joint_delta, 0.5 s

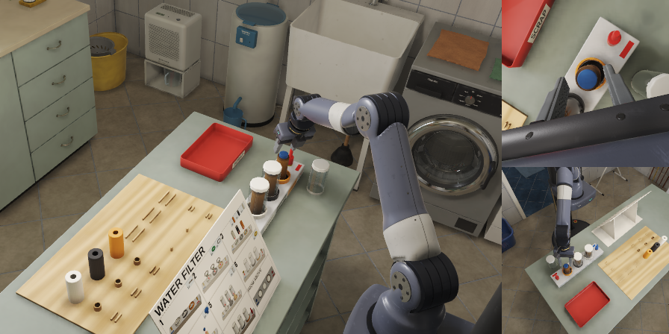R joints 42 54 61 0 42 0, 545 -442 158, 29 -26 -92, -67 -74 0, 48. Torso joints 592. Base. Camera 155 884 1198, 27 -72 -64, -90 -43 10

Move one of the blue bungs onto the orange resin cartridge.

R500513504500482500500
